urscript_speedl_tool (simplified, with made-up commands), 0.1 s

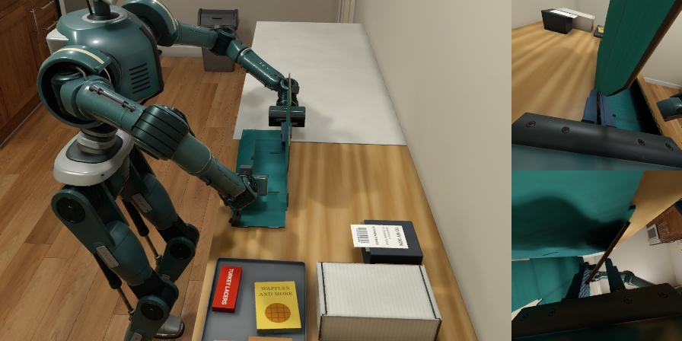R -14 769 1165, 9 39 92, -100 -1 10, 30. L 93 764 1351, -6 37 -93, -100 0 7, 2. Base. Camera 1673, 0 54 84, 100 0 0

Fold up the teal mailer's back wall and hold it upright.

right: speedl(in_tool([-0.047, 0.068, -0.018, 0.00, 0.00, 0.00]), a=5)
right: rq_move(186)
left: speedl(in_tool([0.000, 0.000, 0.000, 0.00, 0.00, 0.00]), a=5)
left: rq_move(255)
set_base([0.000, 0.000, 0.00])
